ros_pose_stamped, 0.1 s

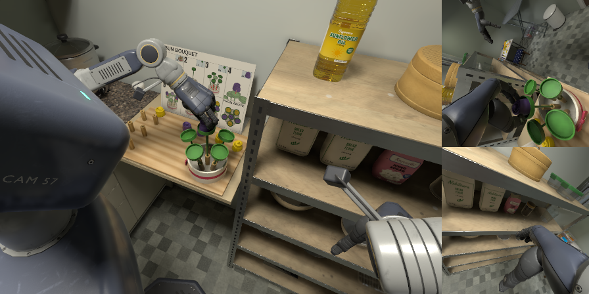R 422 -241 285, 9 14 -99, 98 -18 7, 96, tips 15 -12 123, 21 106 124, 4 106 125, -13 107 122, -28 104 102. L 429 236 245, 40 1 -92, -9 100 -3, 31, tips 15 -24 124, 23 -71 125, 6 -70 125, -10 -42 59, -22 -41 54. Base. Camera 97 -196 699, 47 50 -72, 75 -66 3
right_pose: {position: {x: 0.4216, y: -0.2408, z: 0.2851}, orientation: {x: -0.763, y: -0.640, z: -0.082, w: 0.026}}
right_gripper: {position: 0.0960}
right_thumb: {thumb_x: 0.0150, thumb_y: -0.0121, thumb_z: 0.1231}
right_index: {index_x: 0.0211, index_y: 0.1056, index_z: 0.1242}
right_middle: {middle_x: 0.0040, middle_y: 0.1063, middle_z: 0.1253}
right_ring: {ring_x: -0.0125, ring_y: 0.1067, ring_z: 0.1216}
right_little: {little_x: -0.0281, little_y: 0.1044, little_z: 0.1022}
left_pose: {position: {x: 0.4291, y: 0.2355, z: 0.2451}, orientation: {x: -0.045, y: 0.978, z: -0.004, w: 0.204}}
left_gripper: {position: 0.0314}
left_thumb: {thumb_x: 0.0151, thumb_y: -0.0243, thumb_z: 0.1241}
left_index: {index_x: 0.0234, index_y: -0.0711, index_z: 0.1252}
left_middle: {middle_x: 0.0065, middle_y: -0.0703, middle_z: 0.1249}
left_ring: {ring_x: -0.0098, ring_y: -0.0418, ring_z: 0.0588}
left_little: {little_x: -0.0218, little_y: -0.0407, little_z: 0.0539}
base: {forward: 0.0000, left: 0.0000, turn_left: 0.000}

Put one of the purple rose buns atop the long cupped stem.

right_pose: {position: {x: 0.4216, y: -0.2411, z: 0.2851}, orientation: {x: -0.763, y: -0.640, z: -0.082, w: 0.026}}
right_thumb: {thumb_x: 0.0149, thumb_y: -0.0120, thumb_z: 0.1231}
left_pose: {position: {x: 0.4294, y: 0.2345, z: 0.2416}, orientation: {x: -0.045, y: 0.978, z: -0.004, w: 0.203}}
left_gripper: {position: 0.0321}
left_thumb: {thumb_x: 0.0151, thumb_y: -0.0233, thumb_z: 0.1240}
left_index: {index_x: 0.0234, index_y: -0.0721, index_z: 0.1252}
left_middle: {middle_x: 0.0065, middle_y: -0.0713, middle_z: 0.1249}
left_ring: {ring_x: -0.0099, ring_y: -0.0419, ring_z: 0.0585}
left_little: {little_x: -0.0214, little_y: -0.0404, little_z: 0.0541}
base: {forward: -0.0001, left: 0.0001, turn_left: 0.000}
